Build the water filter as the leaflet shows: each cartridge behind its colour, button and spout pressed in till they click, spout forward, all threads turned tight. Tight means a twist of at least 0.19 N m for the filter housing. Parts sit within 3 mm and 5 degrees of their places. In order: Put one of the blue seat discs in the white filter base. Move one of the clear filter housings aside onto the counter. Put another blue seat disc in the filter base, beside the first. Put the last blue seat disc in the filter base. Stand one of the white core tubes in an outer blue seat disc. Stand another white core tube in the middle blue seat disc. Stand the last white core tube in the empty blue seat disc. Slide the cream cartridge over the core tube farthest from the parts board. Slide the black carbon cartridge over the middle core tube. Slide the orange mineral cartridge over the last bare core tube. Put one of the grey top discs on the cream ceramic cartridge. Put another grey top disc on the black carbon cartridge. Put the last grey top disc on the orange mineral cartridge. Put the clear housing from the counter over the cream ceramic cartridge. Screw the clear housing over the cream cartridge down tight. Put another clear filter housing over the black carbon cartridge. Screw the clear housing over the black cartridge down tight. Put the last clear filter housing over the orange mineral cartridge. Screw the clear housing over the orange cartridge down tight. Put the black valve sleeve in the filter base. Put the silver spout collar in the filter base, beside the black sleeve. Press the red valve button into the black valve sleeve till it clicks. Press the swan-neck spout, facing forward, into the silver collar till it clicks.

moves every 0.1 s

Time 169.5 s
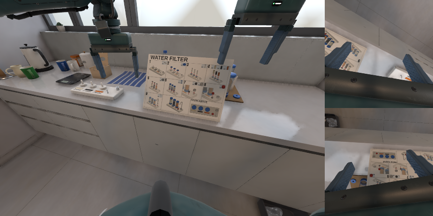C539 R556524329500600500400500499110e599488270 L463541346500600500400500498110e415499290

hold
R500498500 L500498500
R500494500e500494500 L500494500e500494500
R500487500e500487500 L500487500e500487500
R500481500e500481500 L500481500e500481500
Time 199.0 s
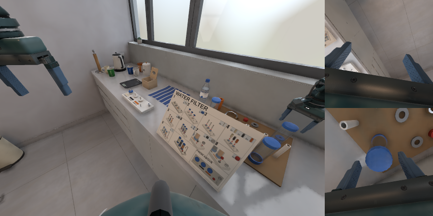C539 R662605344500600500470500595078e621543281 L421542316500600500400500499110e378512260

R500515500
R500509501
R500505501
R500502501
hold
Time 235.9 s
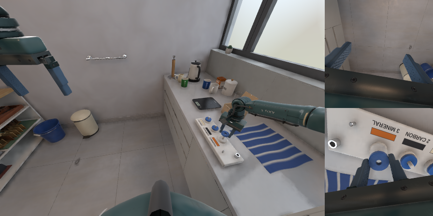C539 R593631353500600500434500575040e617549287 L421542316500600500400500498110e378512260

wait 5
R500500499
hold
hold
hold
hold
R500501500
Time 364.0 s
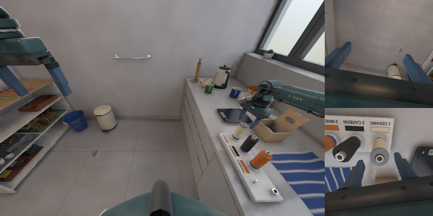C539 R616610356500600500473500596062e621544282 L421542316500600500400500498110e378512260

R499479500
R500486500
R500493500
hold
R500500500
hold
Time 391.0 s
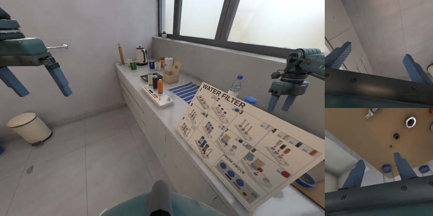C539 R633582346502598481600499507062e618532283 L421542316500600500400500498110e378512260

R541520499516510501500
R541520499516510500500
R541519499516510499500
R542519498517510498500
R542519498517510498500
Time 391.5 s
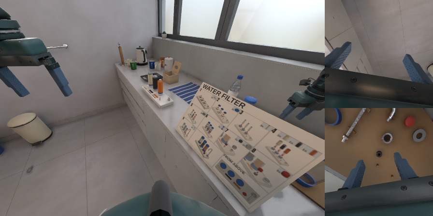C539 R655592345502599510599499488062e628538270 L421542316500600500400500498110e378512260

R543519498516510498500
R542518499516510497500
R542518499516510496500
R542518499516510496500
R541519498515509496500
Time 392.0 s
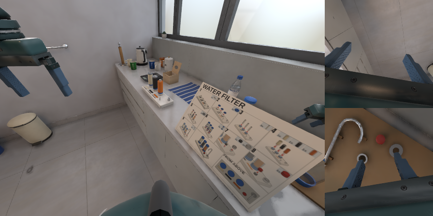C539 R677602344511593536596500470062e632543261 L421542316500600500400500498110e378512260

R535519498513508496500
R527517499510506496500
R517514499506504497500
R509510500503502499500
R503506500
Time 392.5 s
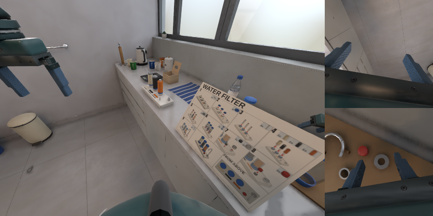C539 R687609344518587546593500463062e632547259 L421542316500600500400500498110e378512260

hold
hold
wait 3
R499500501
hold
hold
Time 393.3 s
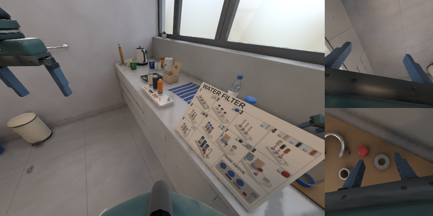C539 R687609344518587546593500463062e632547260 L421542316500600500400500498110e378512260

hold
R500504501
R500509501
R501517501500501499500
R501522500
R501524500
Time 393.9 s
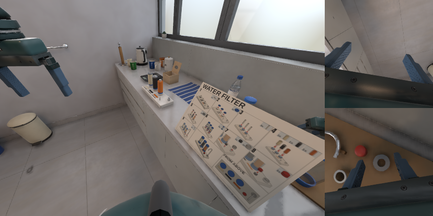C539 R687615344519587546592500462062e631550262 L421542316500600500400500499110e378512260

R501521500
R500514501
R500507500
R500503500
hold
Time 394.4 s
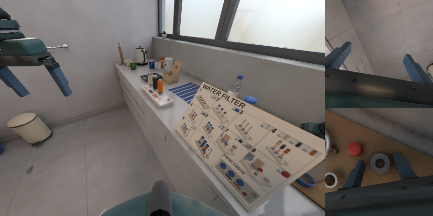C539 R687622344520587546592500462062e630553264 L421542316500600500400500498110e378512260

hold
hold
R500500500500500500468
hold
hold
hold
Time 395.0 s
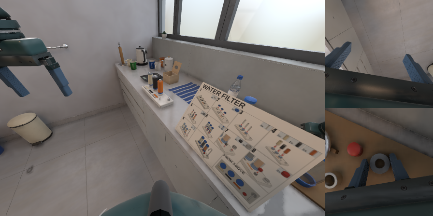C539 R687622344520587546592499462040e630553264 L421542316500600500400500498110e378512260

hold
hold
hold
hold
R500498500e500495502 L500498500
R500493500e500490501 L500493500e500493500
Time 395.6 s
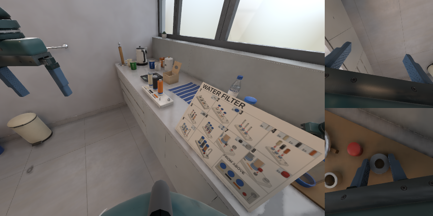C539 R687622344519587546592500462040e630553264 L421542316500600500400500498110e378512260

R500484500e500483500 L500485500e500485500
R500477499e501478499 L500477500e500479500
R500472500e501475498 L500472500e501475501
R500474500e501476498 L500473500e501476500
R500478500e500478499 L500477500e500478500
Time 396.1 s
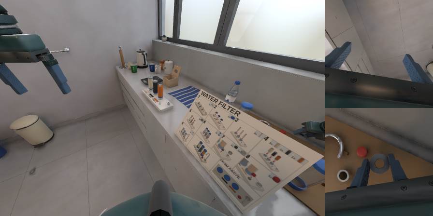C539 R687620344520587546592499462040e630552264 L421540316500600500400500499110e379512260

R500479500e500478500 L500479500e500479500
R500479500e500479500 L500480500e500479500
R499480500e500480500 L500481500e500480500
R500480500e500480500 L500480500e500480500
R500481500e500480501 L500481500e500480500
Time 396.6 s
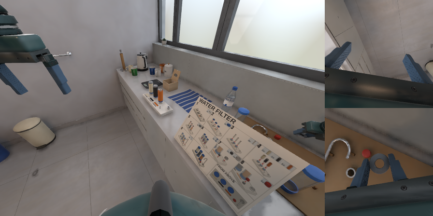C539 R687620344520587546592499462040e631552264 L421541316500600500400500498110e378512260

R500486500e499483503 L500485500e499482499
R500493500e499490502 Le498489499
hold
hold
hold
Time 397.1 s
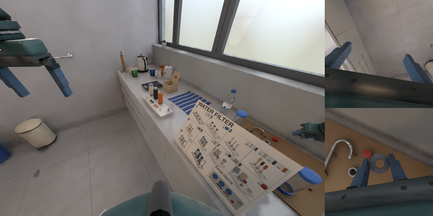C539 R687622344520587546592499462040e630552264 L421543316500600500400500498110e378512260

hold
R496497501500498500500
R491495502500495500500
R484490503500491500500
R476487504500488501500
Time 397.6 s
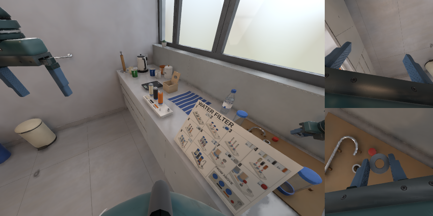C539 R683619345516587548595499470040e631550262 L421542316500600500400500498110e378512260

R469482505500484501500
R464480505500481500500
R462479505500480500500
R462479505500480501500
R463479506500481501500
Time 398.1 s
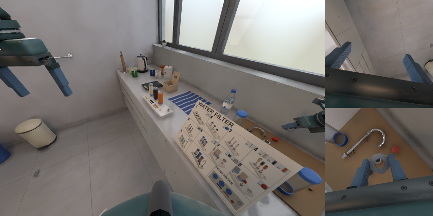C539 R664609348499586550600499504040e634546254 L421542316500600500400500498110e378512260

R463479505500481501500
R462479505500480501500
R462479504500480501500
R462479504500480500500
R462479504500480500500
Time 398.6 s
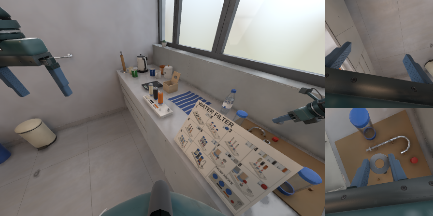C539 R646599350483586547594499535040e634545252 L421542316500600500400500498110e378512260

R462479503500480500500
R463479503500481501500
R462479503500481501500
R462478503500480501500e497493511 Le500500500
R462479502500480500500
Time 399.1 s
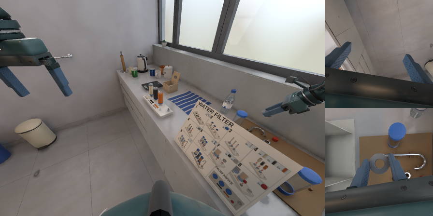C539 R625587351466586538573500568040e633543256 L421542316500600500400500498110e378512260

R463479501500481500500
R466482501499483500500
R472484501499485500500
R481488501500489500500
R488492501500493501500
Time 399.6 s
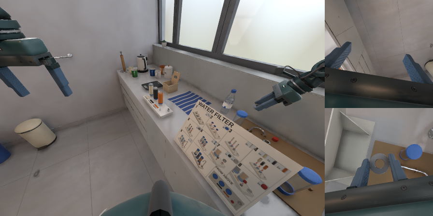C539 R611579352458587527553499585040e631540262 L421543316500600500400500498110e378512260

R494497500
hold
hold
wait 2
B501501501
B508504509
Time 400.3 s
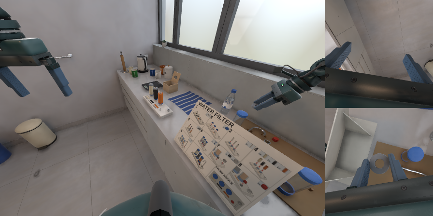C539 R610578352457586526552500585040e631540262 L421542316500600500400500498110e378512260

B519511525
B532520543
B543527557
B549531565
R499500500500500499500 B551533568
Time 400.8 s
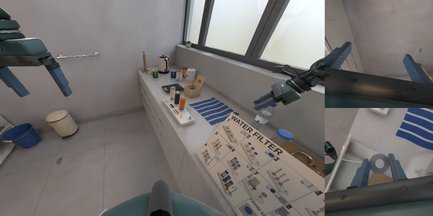C539 R610578352457586526552500585040e634540256 L421543316500600500400500498110e381512260

B548531564
R500499499 B542526555
B531519542
B518511525
B508504509
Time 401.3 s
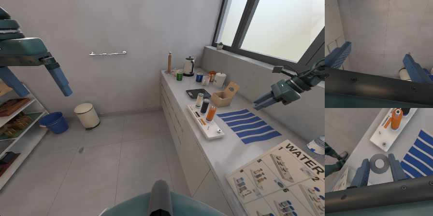C540 R610578352458587526552500585040e632540261 L421543316500600500400500499110e379512260

B512501500
B526502498
B543505500
B555506501
B560507501
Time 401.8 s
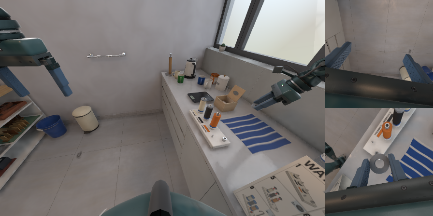C539 R610578352457587526552500585040e632540259 L421543316500600500400500498110e379512257

B559507500
B553506500
B543505501
B529503501
B513501500
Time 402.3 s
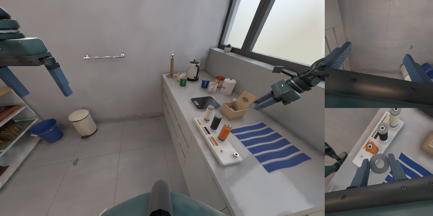C540 R610579351457587526552500585040e631540261 L421543316500600500400500498110e378512258

hold
hold
hold
hold
R500500501
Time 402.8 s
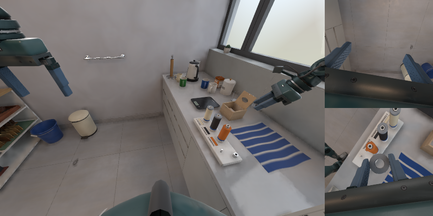C539 R610578352457587526552500585040e631540262 L421543316500600500400500498110e378512260

hold
hold
hold
R498503500500498500500
R495506500500496500500
R490512500500492500500
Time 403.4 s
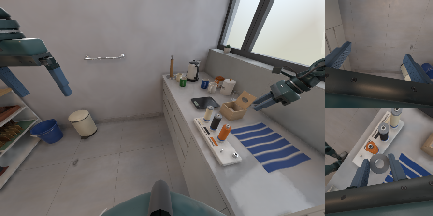C539 R609579352457586525550500587040e631540263 L421542316500600500400500498110e378512260

R486517501500488500500
R482522501500485500500
R478525501500483500500
R477527501500481500500
R477526501499481500500
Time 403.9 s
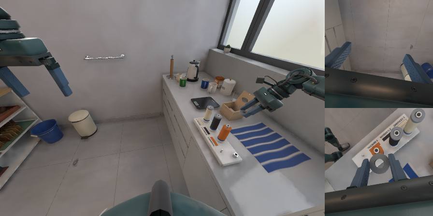C539 R599591352451587513524500597040e628543270 L421542316500600500400500498110e378512260

R478527501499482500500
R480527500500482500500
R483526500500485500500
R487523500500489500500
R491518500500493500500
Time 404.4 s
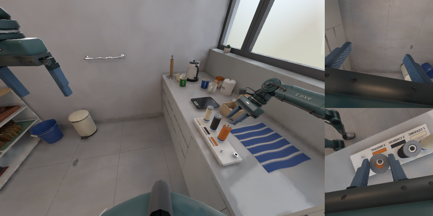C539 R590604352450587498496500600040e622548279 L421542316500600500400500498110e378512260

R496512500501496500500
R498506500
hold
hold
hold
R501500500
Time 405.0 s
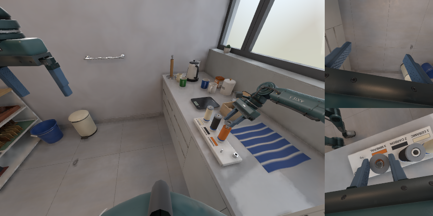C539 R588607353450587497493500600040e622549280 L421542316500600500400500498110e378512260

hold
hold
R500501500
R501502499
R501503499
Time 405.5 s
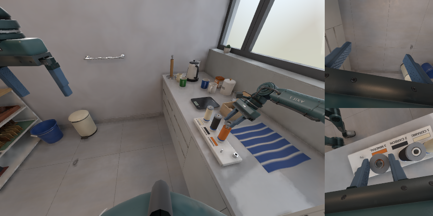C539 R589608352450587497493500600040e622549280 L421542316500600500400500498110e378512260

R501504499
R501505499
R501505499499500501500
R501505500
R500505500500500500500
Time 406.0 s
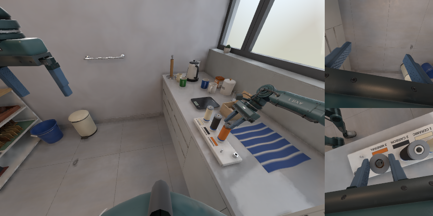C539 R589610352449586496493500600040e622550280 L421542316500600500400500498110e378512260

R500505500
R500505500
R500506500
R500505500
R500504500
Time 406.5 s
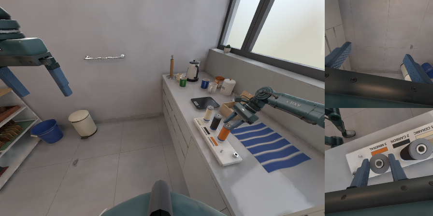C539 R589613352450586496493500600040e621551280 L421542316500600500400500498110e378512260

R500502500
R500502500
hold
hold
R500501500500500500515
hold
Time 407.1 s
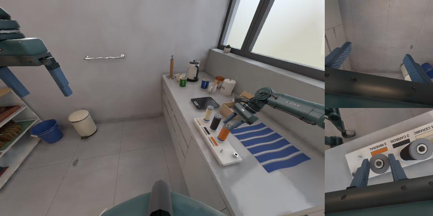C539 R589614352450586497493500600045e621552280 L421542316500600500400500498110e378512260

hold
hold
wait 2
R501497500
R503493499
R509487498500499498500
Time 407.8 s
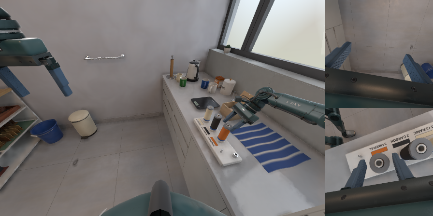C539 R590612352450586496493500600055e622551280 L421542316500600500400500498110e378512260

R518482496500499496500e505488494
R530481494501498493500e506486494
R543484492501497491500
R552489490501496489523
R556495489501496488500
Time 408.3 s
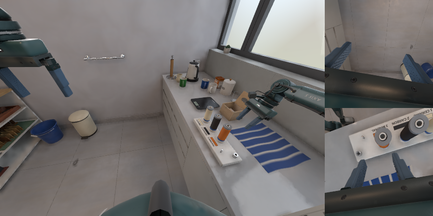C539 R607605349461592496488500599055e625546276 L421543316500600500400500499110e378512260

R554497490501496488500
R548498491501497489500
R538498492501498491500
R525499495501498494500
R513499498
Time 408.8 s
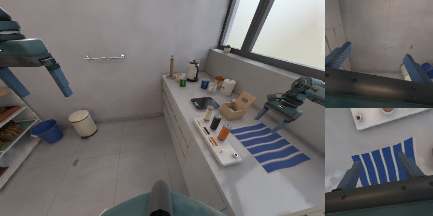C539 R629604344478597496483500599078e627545273 L421543316500600500400500498110e378512260

R505500499500500498500
R501500500
hold
hold
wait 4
B496500500
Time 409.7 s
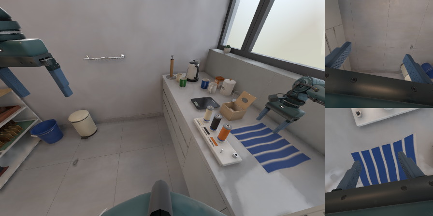C539 R630604344479598496483500599078e627545272 L421543316500600500400500499110e378512260

B487498500
B473496500
R501499497 B459494500
B448493500
B440492500
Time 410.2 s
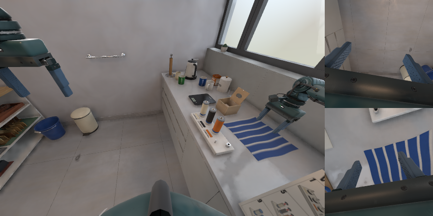C539 R630604344479598496483500599078e627545272 L421543316500600500400500499110e378512260

B437492501
B437492501
B441492500
B448493500
B459495500
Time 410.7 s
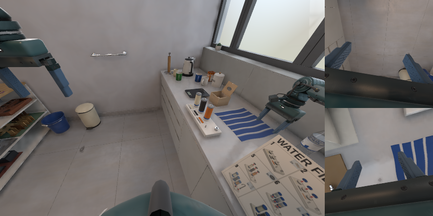C539 R630604344479598497483500599078e626545275 L421543316500600500400500499110e378512263

B473497500
B487498500
B495497495
B492494483
B483489468
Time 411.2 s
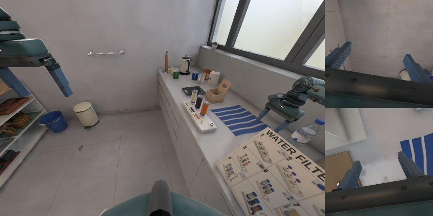C540 R630604344480598496483501599078e626544274 L421543316500600500400500498110e378512258

B473483454
B465479443
B460476434
B456475427
B454473423
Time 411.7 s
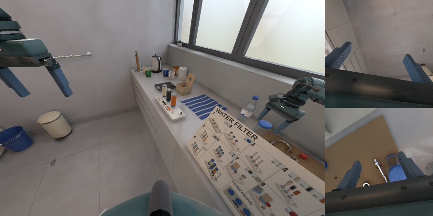C540 R630604344479598496483500599078e624544278 L421543316500600500400500499110e375512259

B454473422
B456474425
B458476430
B463478438
B470482448
